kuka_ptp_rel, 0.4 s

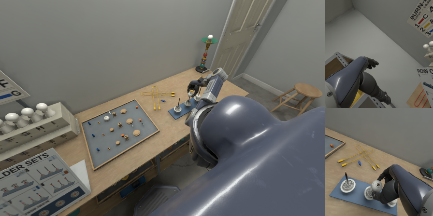R joints 58 49 20 56 23 -92 -48, 401 -633 152, 7 26 -96, 96 -29 -1, 20, tips 15 22 124, 15 70 125, 7 45 63, -10 43 56, -22 42 51. L joints 82 28 -72 134 -39 -82 34, 398 457 393, 34 71 -62, -45 -46 -77, 96, tips 15 12 123, 21 -106 124, 4 -106 125, -13 -107 122, -28 -104 102. Torso joints 609. Base. Head -43 49. Camera 89 -55 716, 47 -45 -76, -69 -73 0

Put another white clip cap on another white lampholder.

R: PTP_REL {A1 0.48, A2 -2.48, A3 0.44, A4 -6.68, A5 0.70, A6 7.63, A7 -4.73}
R: GRIP(5.0)
